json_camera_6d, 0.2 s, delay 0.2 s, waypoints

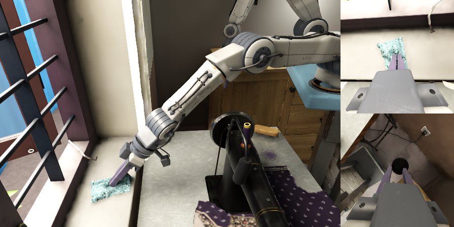R 248 -139 1149, -9 91 40, -65 -36 67, 31. L -168 201 718, -60 72 36, -8 -50 86, 2. Camera 1349, -4 -86 -50
{"right": {"position": [0.248, -0.139, 1.149], "rotation": [-0.755, 0.202, -0.624, -0.650, -0.356, 0.671], "gripper": 0.031}, "left": {"position": [-0.168, 0.201, 0.718], "rotation": [-0.799, -0.486, -0.355, -0.083, -0.495, 0.865], "gripper": 0.002}}

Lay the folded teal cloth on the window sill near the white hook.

{"right": {"position": [0.248, -0.138, 1.148], "rotation": [-0.747, 0.206, -0.632, -0.659, -0.354, 0.663], "gripper": 0.031}, "left": {"position": [-0.167, 0.202, 0.721], "rotation": [-0.808, -0.475, -0.348, -0.082, -0.493, 0.866], "gripper": 0.009}}
